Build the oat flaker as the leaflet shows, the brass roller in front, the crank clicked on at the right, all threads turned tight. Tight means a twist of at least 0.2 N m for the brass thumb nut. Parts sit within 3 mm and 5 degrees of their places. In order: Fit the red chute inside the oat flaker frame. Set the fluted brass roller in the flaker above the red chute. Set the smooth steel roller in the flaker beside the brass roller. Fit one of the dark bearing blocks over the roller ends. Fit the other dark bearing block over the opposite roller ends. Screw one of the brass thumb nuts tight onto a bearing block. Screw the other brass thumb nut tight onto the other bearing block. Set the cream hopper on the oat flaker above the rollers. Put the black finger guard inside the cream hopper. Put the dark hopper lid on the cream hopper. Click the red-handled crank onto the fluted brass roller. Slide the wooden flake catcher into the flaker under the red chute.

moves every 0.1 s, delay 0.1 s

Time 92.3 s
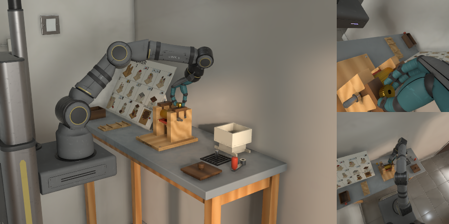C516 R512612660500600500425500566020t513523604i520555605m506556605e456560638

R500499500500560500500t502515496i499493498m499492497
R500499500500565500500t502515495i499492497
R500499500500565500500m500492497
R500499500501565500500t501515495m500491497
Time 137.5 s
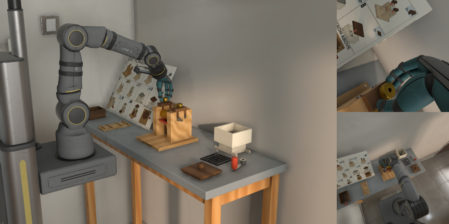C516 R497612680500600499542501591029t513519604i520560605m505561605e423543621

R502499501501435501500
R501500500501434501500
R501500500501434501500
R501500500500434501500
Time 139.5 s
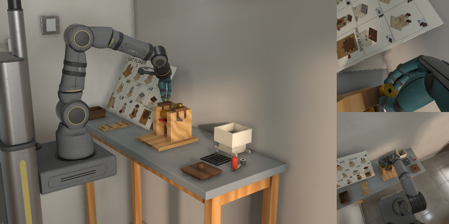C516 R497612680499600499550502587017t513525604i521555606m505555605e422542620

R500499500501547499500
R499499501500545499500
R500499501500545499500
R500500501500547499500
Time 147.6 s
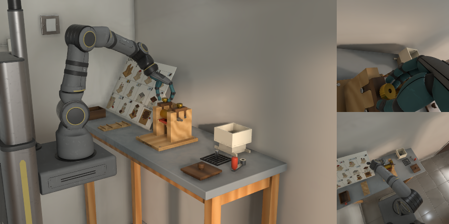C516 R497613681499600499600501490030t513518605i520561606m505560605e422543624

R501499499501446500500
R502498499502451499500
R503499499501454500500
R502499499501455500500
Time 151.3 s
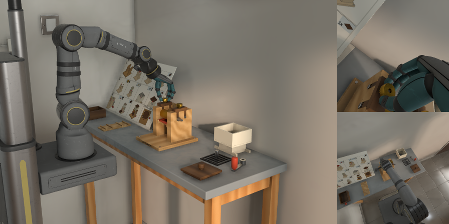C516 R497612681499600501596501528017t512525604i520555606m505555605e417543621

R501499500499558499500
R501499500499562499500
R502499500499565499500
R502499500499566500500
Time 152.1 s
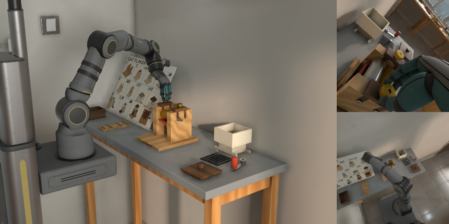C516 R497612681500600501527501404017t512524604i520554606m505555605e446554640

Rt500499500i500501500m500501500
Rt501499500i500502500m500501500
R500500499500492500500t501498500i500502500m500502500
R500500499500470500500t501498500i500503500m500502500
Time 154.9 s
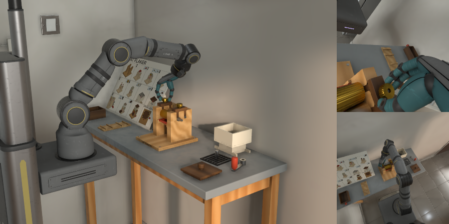C516 R497612681500600501408500539021t512522604i521555605m506556605e455558635

R501500499499508500500t500499500i499502500m500496500
R501500499499530500500t501504499i499497499m500499499
R500500499500551500500t501509497i499494498m499497498
R500500499500563500500t502515496i499490498m499494498
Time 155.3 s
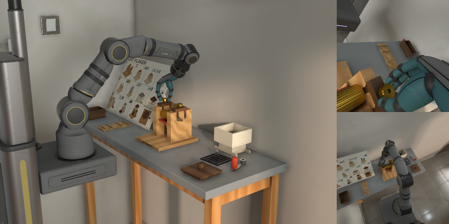C516 R497613681500600500424500565019t512523604i520555605m506555605e450554632

R500499499500566500500t502515496m499493498
R500499499500566500500i498491498
R500499499500566500500t503515495i498491497
R500499499500566500500
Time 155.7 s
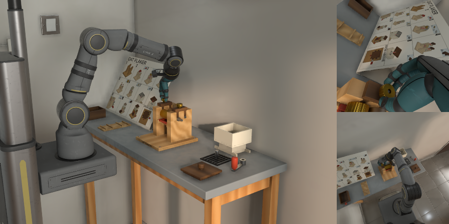C516 R497613681500600499497501600018t512524604i520554605m505554605e433545624

R500499499500564499500
R500499499500557499500
R500499499501550499500
R500499500501546499500t502513496i498490497m500493497
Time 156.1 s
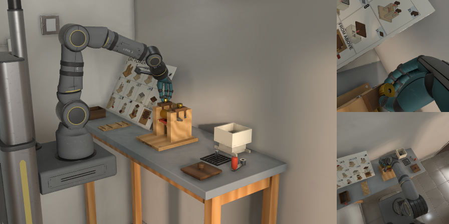C516 R497613680499600499565501576017t513525604i520555605m505555605e419542620

R499499500500545499500
R500499501500545500500
R500500501500548500500
R500500500500553499500
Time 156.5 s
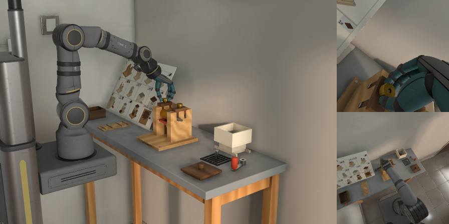C516 R497613681498600500596502528017t512525604i520555605m505555605e417542621

R501499500499559499500
R501499501499563499500
R501499501499565499500
R501499500499566499500
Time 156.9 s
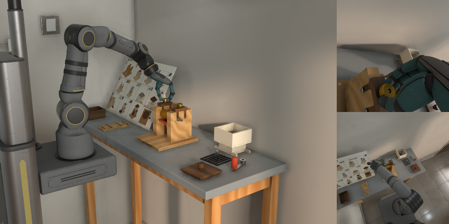C516 R497613681499600501589501454017t512524604i520555605m505554605e430545628

R501499500499566499500e550524533
R501499500499566499500
R501499500499557500500t501509498i499494498m500496498
R500499500499536500500t500501500i500499500m500499500
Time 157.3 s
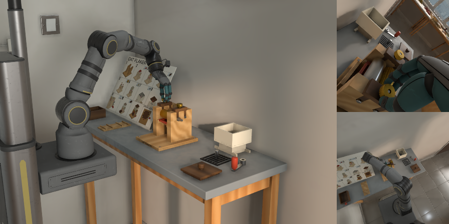C516 R497613681500600501528501404018t512524604i520554605m505554605e446554640

R500499500499516500500t501499500i500501500m500501500
Rt501499500i500502500m500501500
Rt501498500i500502500m500502500
Rt501498500i500502500m500502500
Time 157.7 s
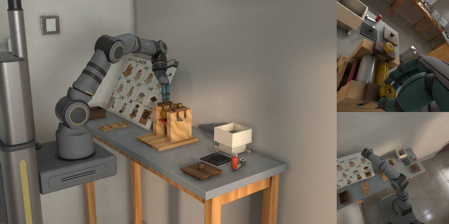C516 R497612681500600500514500401024t512521604i520558606m505558605e448556642

Rt500497500i500503500m500503500
Ri500503500
R501500499500491500500t500498500
R501500499501470500500m500501500
R500499499501450500500
R499499499500439500500m501501500
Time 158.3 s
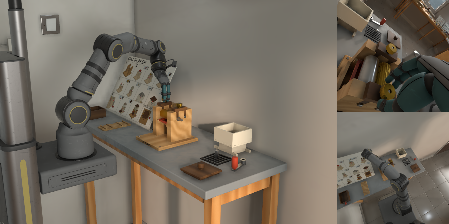C516 R498613681500600500536500407028t512519604i520560606m505560605e443551637

R499499499500435500500
R499499499500435500500
R500499499500435500500
R500500499500437500500
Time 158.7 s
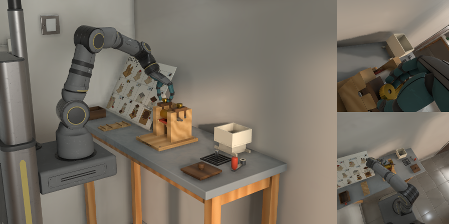C516 R497613681499600500593501462029t512519604i520560606m506561605e426543626

R500500499501440500500
R501499499501447500500
R502498499501452500500
R503498500501455500500
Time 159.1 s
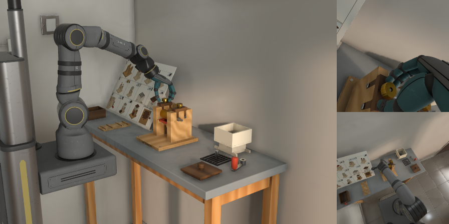C516 R496613681499600499594501534029t512519604i520560606m506561605e416542621

R503498499501455500500
R502499500501455500500
R502499500501452500500
R502499501501445500500
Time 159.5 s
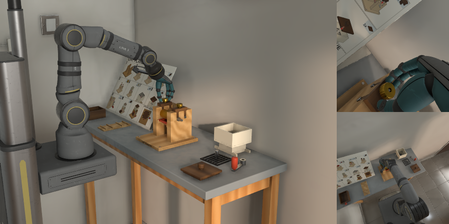C516 R497613680500600499560501580029t512519604i520560606m506561605e421542620

R502499501501438501500
R502500501501435501500
R501500500501434501500
R501500500501434501500
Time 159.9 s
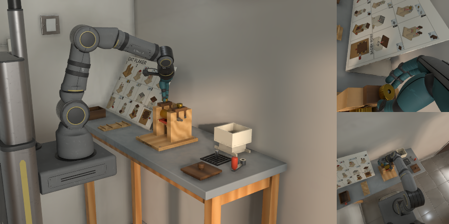C516 R497612681501600499488501599029t512519604i520560606m506561605e437546626

R501500499500434501500
R501501499500434501500
R501501499500443501500t501503501i500494500m500496500
R500501499499465501500t501504501m500495500
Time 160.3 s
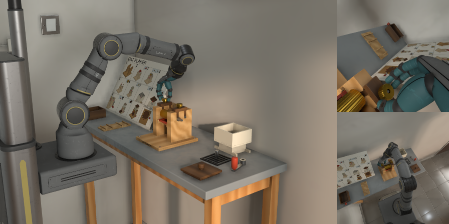C516 R497612681501600501418500558029t512519604i520560606m506561605e453556633

R500500499499485500500t500504500i500494500m500495500
R500500499t500506500i500498500m500495500
R500500500500508500500m500499500
R500500500500530500500t501505499i499495499m500498499
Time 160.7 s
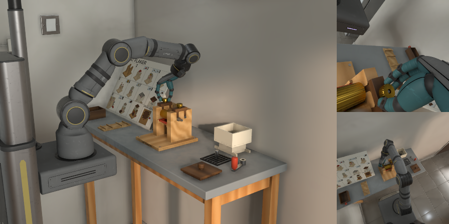C516 R497613681500600500408500539020t513523605i521556606m506556606e455558635

R500500499500551500500t501510497i499492498m499495498
R500499499500562500500t502516495i498490497m499492497
R500499499500565500500t502516495
R500499499501566500500t503517495i498490497m500492497
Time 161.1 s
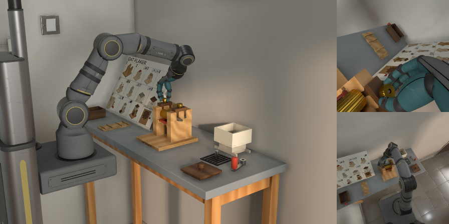C516 R497613681500600499448501585017t512524605i520554606m505554605e442548628

R500499499501565500500
R500499499500565500500
R500499499500562500500
R500499499500556499500
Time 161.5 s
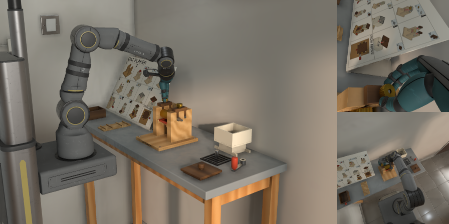C516 R497613681499600499529501596017t511524604i520554606m505554605e424543621

R500499500500549499500
R500499500500546499500
R500499500500545500500
R500499500500544500500
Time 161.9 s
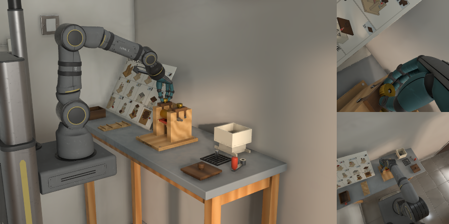C516 R497613681499600500580501559017t511525604i520554606m505555605e417542620

R500500500499547500500
R500499500498553499500
R501499500498558499500t505515495i498488497
R501499501499562498500
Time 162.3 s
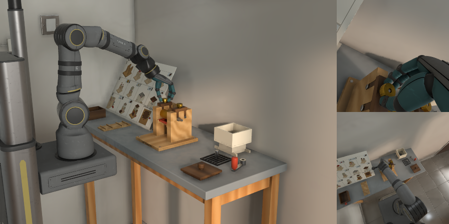C516 R497613681498600500600502501017t512525604i521555606m505555605e421543624

R501499501499564499500
R501499501499566499500
R501499500499566500500
R501499500499566500500e547530534
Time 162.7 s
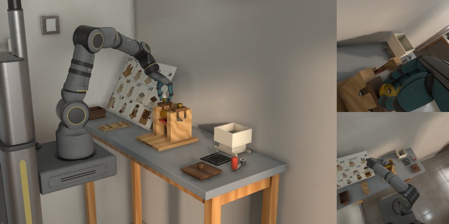C516 R497613681500600501569501428017t513524604i521554606m505554605e438548634

R501499500498557501500t502510497i499493498m500495498
R501499500498536501500t500502500i500499500m500499500
Rt500499500i500501500m500501500
Rt501499500i500502500m500501500
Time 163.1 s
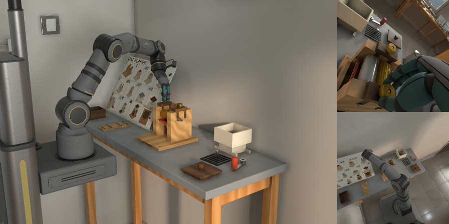C516 R497613681500600500515500401019t511523605i521554606m506555606e448556642

R500500500500493500500t501498500i499502500m500502500
R500500500500473500500t501498500i499503500m500502500
R500499500500454500500t501495500i499508499m500506499
R500499499500443500500t500496500i500505499m500506499
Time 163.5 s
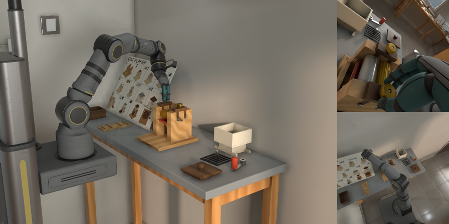C516 R497613681500600500533500406024t512521605i520557606m505558606e444552638

R500499499500441500500m500503500
R500499499500441500500i500500499m500499501
R500499499500441500500i500499500
R499499499500440500500m500499500
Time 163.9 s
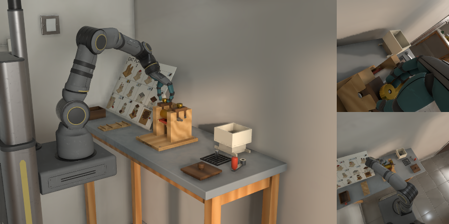C516 R497613681500600500589500454031t512518605i520561605m506562606e428544627

R500499499500442500500
R501499499501445500500
R502499499501449500500
R502498499501452500500
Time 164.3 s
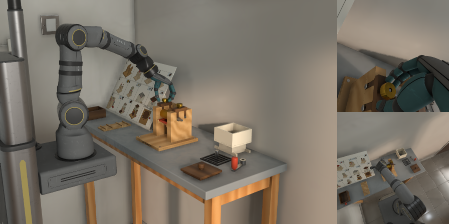C516 R496613681499600499597501525031t512518605i520561606m505561605e416542621

R502498500501454500500
R503499500501455500500
R503499501501452501500
R502499501501448501500
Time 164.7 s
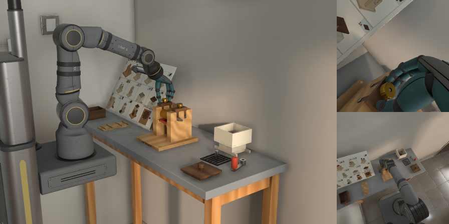C516 R497613680500600498567501574031t512518605i520561606m505561605e419542620

R502499501502444501500
R501499501502441501500
R502500501501440501500
R502500500501443501500
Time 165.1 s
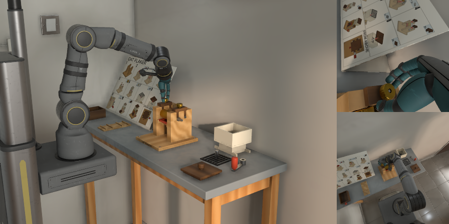C516 R497613680500600499502501600031t512518605i520561606m505561605e433545624

R501500500501461501500
R500500499501481501500
hold
hold
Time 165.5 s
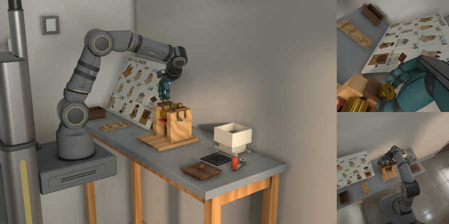C516 R497613680500600500459500591031t512518605i520561606m505561605e441548627

hold
R501500501t500503500i500496500m500497500
Rt500509500i500491500m500491500
Ri500492500m500493500
Rt501510498i499495499m500496499
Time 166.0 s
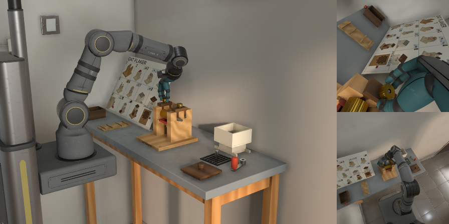C516 R497613681500600500459500591021t512522605i521556606m506556606e441548627

R500500500t502520493i498491496m499492496
Rt504530486i497485494m499487493
Rt504530486m499487493
R500499501500503500500t504530486i498483494m500486494
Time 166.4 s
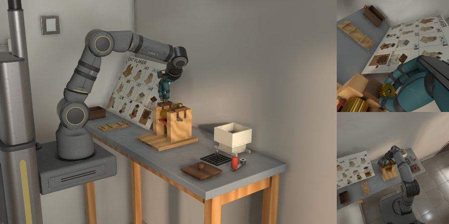C516 R497613681500600500459500591016t512525604i520555605m505554604e441548627

R499499501500521500500
R499499501499541500500
R499499500499554500500
R500499500500558500500
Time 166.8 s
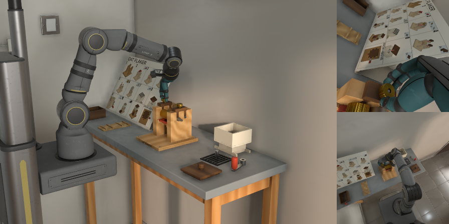C516 R497613681500600499499501600016t509525604i522553605m506554604e432545624

R500499500500559499500
R500499500500558499500t509530486i496485494
R500499501500553499500
R500499501501548499500
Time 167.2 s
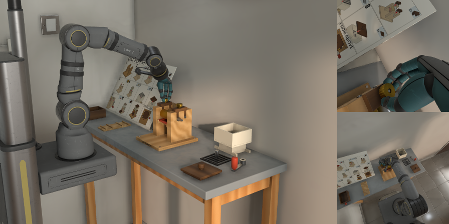C516 R497613681499600499565502576016t510525604i521553605m506554605e419542620

R500499501501546499500
R500499501500546499500
R500499502500547499500
R501499501500551499500t510530486
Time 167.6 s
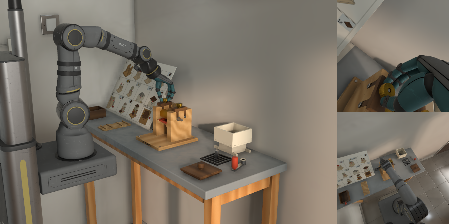C516 R497613681499600499596501527016t509525604i521554605m506554605e417542621

R502499501500555499500
R502498500500552499500
R502498500500544498500
R502499500500536499500
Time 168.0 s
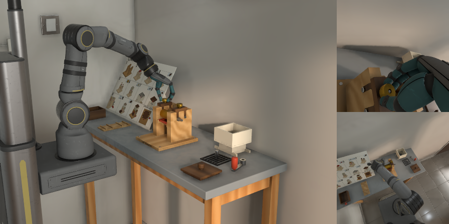C516 R497613681499600500594501465016t511525604i521553605m506555605e427544627

R502499500500533499500
R501499499500532500500t511530486m498484493e528510515
R501499499499532500500
R501499498500532500500
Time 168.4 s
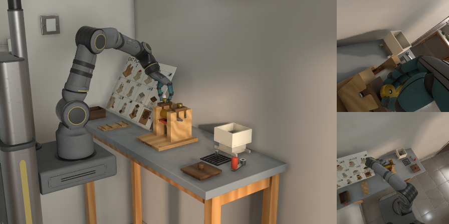C516 R497613681500600500572500431015t508526604i521552605m505555605e436547632

R501499498500532500500
R501499498500524500500t515530486
R500499499500514500500
R500499499500505500500
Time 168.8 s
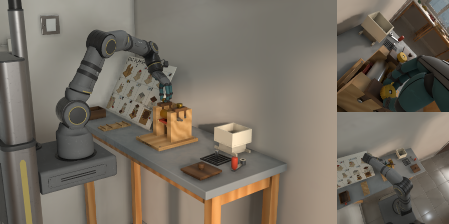C516 R497613681500600500548500413014t506526603i521551604m505555605e442551637

Rt518530485
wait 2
Rt519530485i496486494
Rt514521493i497490497m500489496
Rt503505499i499498499m500497499
Rt500499500i500501500m500501500
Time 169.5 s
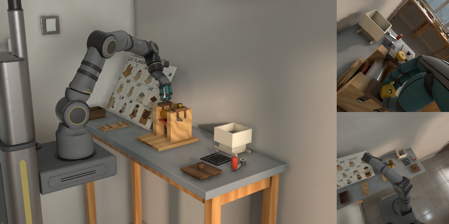C516 R497613681500600500548500412015t506525603i522552605m504555605e442551637

Rt500499500i500502500m500501500
R500499499t501499500i500502500m500502500
Rt501498500i500502500m500502500
R501499500500494500500t503493500i500506500m500506500
R501500500500475500500t506493500i499506500m500504499
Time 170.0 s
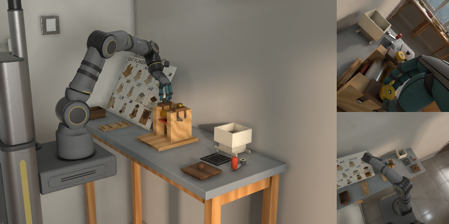C516 R497613681500600500548500412021t505522604i522555605m504558606e442551637

R500500500500456500500t506496501i498504501m501502500
R499499499500445500500
R499499499500448500500t503505501i499496500m501497500
R500499499500467500500t501510500i499490500m500491500
